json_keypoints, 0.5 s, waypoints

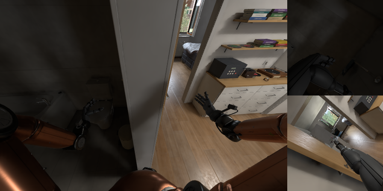R 438 -335 1317, 62 76 17, 77 -56 -31, 28, tips 57 81 66, 22 117 86, 3 126 89, -14 119 85. L 489 232 1268, 70 -71 7, -71 -70 -8, 81, tips 13 10 103, 18 -89 104, 3 -89 105, -11 -90 102. Camera 64 -8 1686, 75 -7 -65, -9 -100 0
{"right": {"points": [363.2, -426.9, 1296.4, 419.2, -321.7, 1324.7, 456.4, -348.7, 1309.9], "thumb": [56.6, 80.6, 65.5], "index": [22.0, 117.0, 85.7], "middle": [3.1, 126.0, 89.0], "ring": [-14.5, 119.1, 85.0]}, "left": {"points": [405.3, 318.0, 1259.3, 453.5, 197.2, 1263.3, 524.7, 267.7, 1271.8], "thumb": [12.6, 10.3, 103.3], "index": [17.8, -89.0, 104.3], "middle": [3.3, -89.5, 105.3], "ring": [-10.6, -90.1, 102.1]}}

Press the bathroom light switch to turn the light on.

{"right": {"points": [363.4, -426.9, 1296.0, 430.3, -329.7, 1319.9, 445.7, -340.8, 1313.8], "thumb": [28.4, 47.4, 72.4], "index": [14.1, 45.2, 106.2], "middle": [4.9, 37.4, 70.1], "ring": [-8.8, 36.8, 71.4]}, "left": {"points": [405.7, 317.9, 1258.9, 453.8, 197.1, 1263.0, 525.0, 267.6, 1271.4]}}
